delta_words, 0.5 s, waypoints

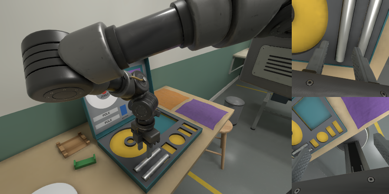R 246 86 733, 0 100 0, 90 0 43, 110. L 3 457 411, 0 100 0, 67 0 -75, 42. Base. Camera 546, 1 47 88, 100 -2 0

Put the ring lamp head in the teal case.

R down 1 L left 70 up 30 near 30 cw 22 open 6
